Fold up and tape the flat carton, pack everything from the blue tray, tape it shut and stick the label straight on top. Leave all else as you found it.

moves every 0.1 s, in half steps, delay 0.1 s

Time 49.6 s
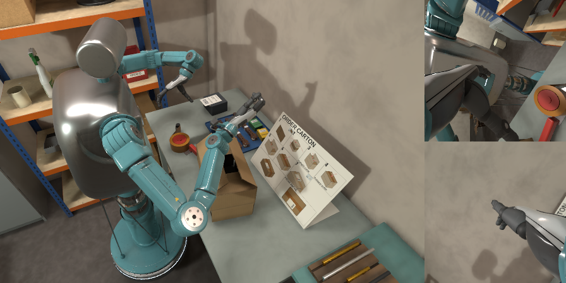C545 R526639454501457590599490494000t565596579i523580605m505584611e477678348 L452685503505591459595508530096t515531612i521376612m504376614e417658562

hold
L499538498e495500504
L497578499500502500500e490512502
L497594499e490530495
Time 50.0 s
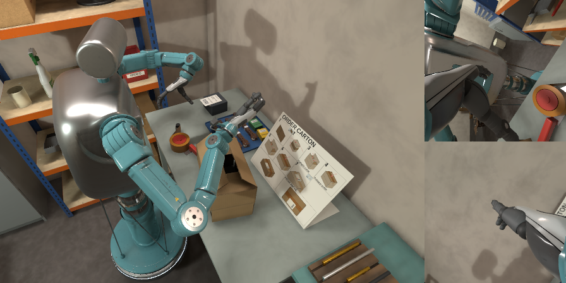C545 R526639454501457590599490494000t565596579i523580605m505584611e477678348 L452691502505591459595508530096t515531612i521376612m504376614e417658563

L497594497500502500500e490538491
L499594496
L499592496500502500500
L497586497
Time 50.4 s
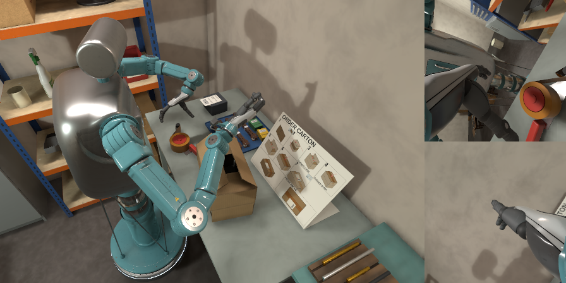C545 R526639454501457590599490494000t565596579i523580605m505584611e477678348 L451711502504591459595509528096t515531612i521376612m504376614e415665561

L497576499
L498552501
L500528500
L499510498
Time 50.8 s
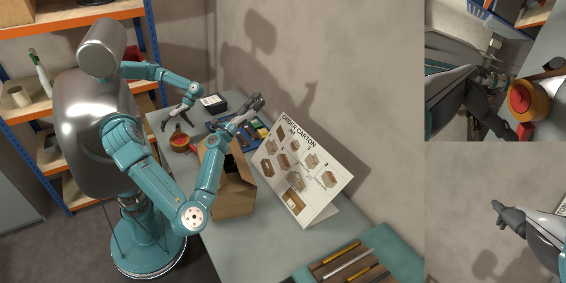C545 R526639454501457590599490494000t565596579i523580605m505584611e477678348 L451724502504591459596509528096t515531612i521376612m504376614e414672558

L499504498
L500500500
hold
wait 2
L499532498500502500500
